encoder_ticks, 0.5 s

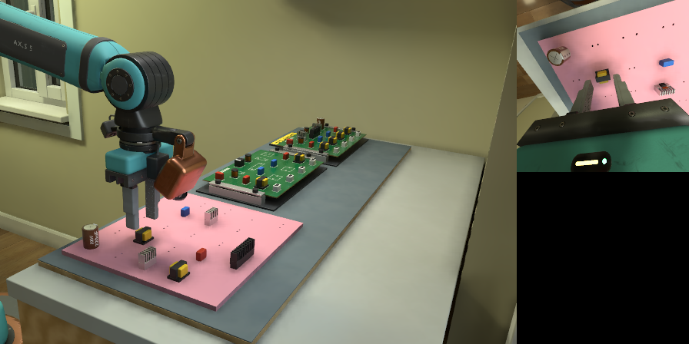R joints 5 -7 109 0 78 4, 576 -42 65, 0 0 -100, 15 99 0, 38. Camera 975 -674 409, -29 90 -33, 95 32 5
2101,1964,3287,2047,2941,2096,38

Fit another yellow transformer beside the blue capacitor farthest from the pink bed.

2100,1967,3308,2047,2918,2090,38
